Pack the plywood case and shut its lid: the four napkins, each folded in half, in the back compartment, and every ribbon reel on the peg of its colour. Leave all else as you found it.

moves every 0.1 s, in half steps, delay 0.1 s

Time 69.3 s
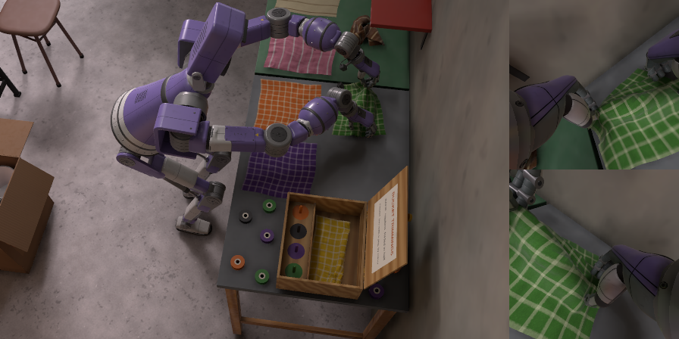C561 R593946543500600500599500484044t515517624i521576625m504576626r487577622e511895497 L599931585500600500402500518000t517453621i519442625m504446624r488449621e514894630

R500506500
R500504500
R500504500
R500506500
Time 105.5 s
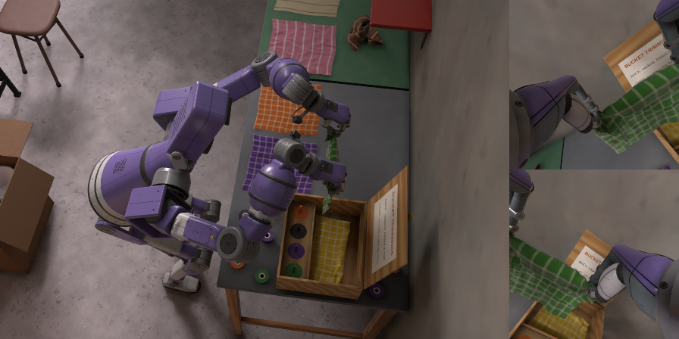C561 R552858434518598498598482488000t515530624i520543623m504545625r487547622e483854384 L557858479517599498402517512000t515468624i521454624m504455625r488453622e504857542

R491500417 L489500418
R491500415 L489500416
R489500418e465512456 L489500418499500498500
R489500426 L491500426
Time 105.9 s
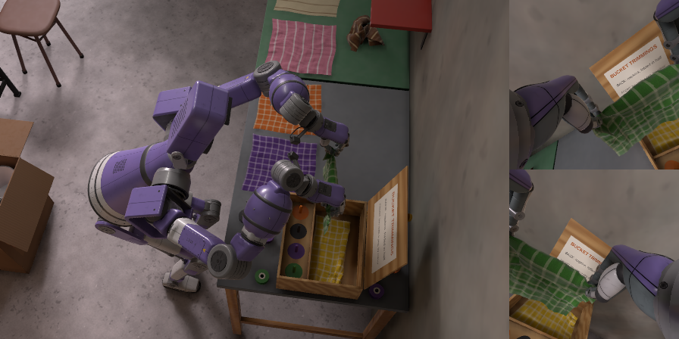C561 R550858417518598498598482488000t515530624i520543623m504545625r487547622e477858374 L555858462517599498402517512000t515468624i521454624m504455625r488453622e506854528

R490500436 L492500436
R494500448 L494502448
R496500457 L494500458
R497500468 L495500468
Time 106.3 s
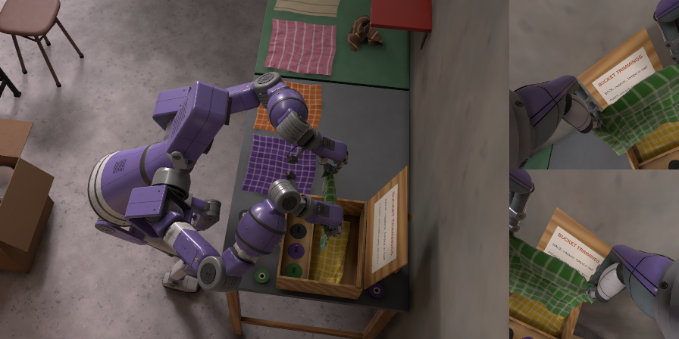C561 R548858402518598498598482488000t515530624i520543623m504545625r487547622e471861367 L553858448518598498402518512000t515468624i521454624m504455625r488453622e505852516

R497500476 L496500478e494492485
L499500488
R499500498
hold
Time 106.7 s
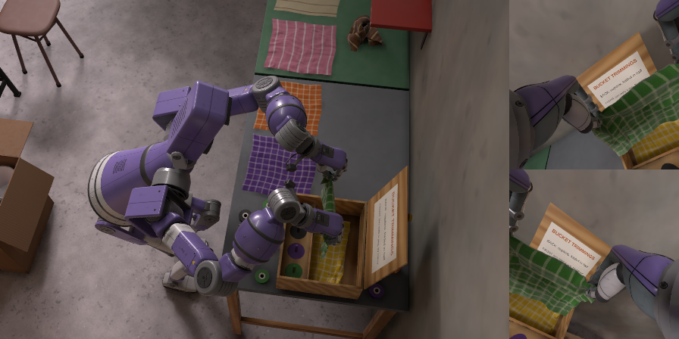C561 R547858397518598498598482488000t515530624i520543623m504545625r487547622e469862365 L552858442518598498402518512000t515468624i521454624m504455625r488453622e504851512

hold
hold
hold
hold
R500506500 L500508500
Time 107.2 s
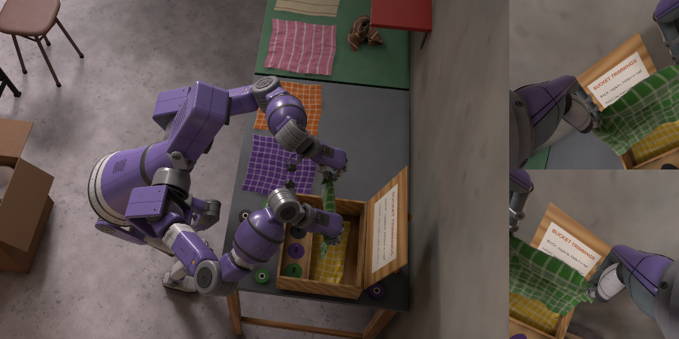C561 R547858397518598498598482488000t515530624i520543623m504545625r487547622e469862365 L552858442518598498402518512000t515468624i521454624m504455625r488453622e504851511

R499516498 L501516498
R501528496501500502500 L503526497501500502500
R503534495 L503534497
R503544495501500502500 L503546495501500502500
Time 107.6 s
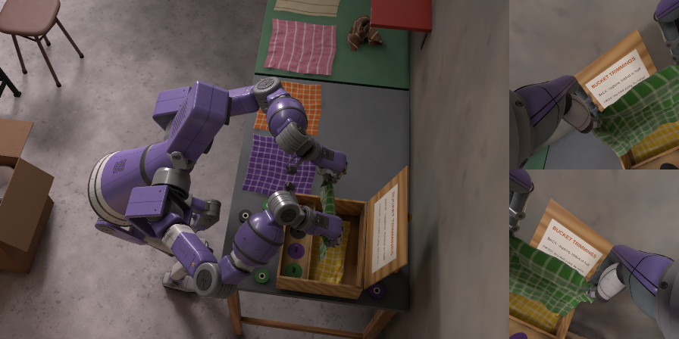C561 R547862397517599498598483488000t515530624i520543623m504545625r487547622e468864363 L553862442517598498402517512000t515468624i521454624m504455625r488453622e505853512

R503552495501500502500e487518485 L503554495
R502556493 L502556493499500504500
R502556493501500502500 L502556493
R502556493501500504500 L502554493
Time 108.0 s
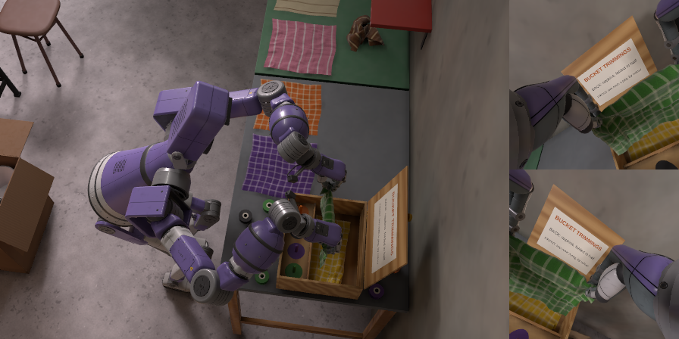C561 R548873395516599498598484488000t515530624i520543623m504545625r487547622e466868360 L553873441515599498402515512000t515468624i521454624m504455625r488453622e508859513

R502556493 L503554495501500502500e508522508
R499556496501500502500 L501554496501500504500
R497554497501500504500 L497554497501500504500
R496554499499500504500 L496556499499500504500
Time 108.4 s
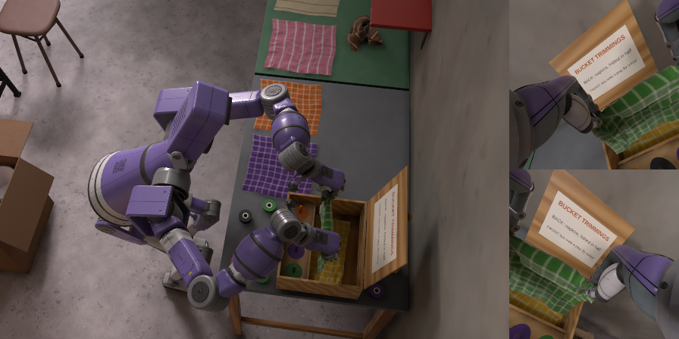C561 R548885394514599499598486488000t515530624i520543623m504545625r487547622e464874357 L553885440513599499402514512000t515468624i521454624m504455625r488453622e510864514

R492556500500500506500 L492556500500500506500
R492558502502500506500 L492556502502500506500
R498554501502500506500 L498554501502500506500
R508552500501500502500 L510552499501500502500
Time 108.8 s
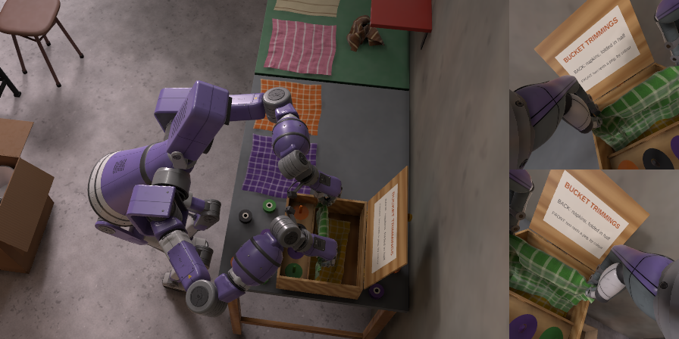C561 R547897395510599499599490488000t515530624i520543623m504545625r487547622e462879355 L552897440510599499401510512000t515468624i521454624m504455625r488453622e512871516

R521550500499500498500 L521550500499500498500e504522507
R531546500498500494500 L531546500498500494500
R537540498498500492500e512512507 L535540500498500494500
R539540499500500492500e512508507 L537540500500500494500
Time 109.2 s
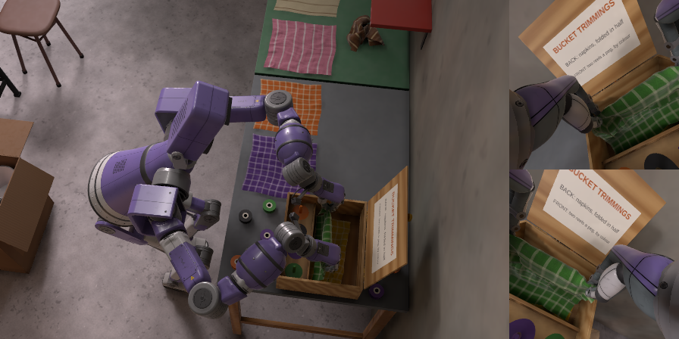C561 R551907394512599498599488488000t515530624i520543623m504545625r487547622e462883355 L557907440512599498401512512000t515468624i521454624m504455625r488453622e513876517

R537540500500500494500e512512507 L537540500500500492500
R537542500500500492500 L537544498498500492500
R537540500499500490500 L537540500497500490500
R535544500499500490500 L535542500499500490500
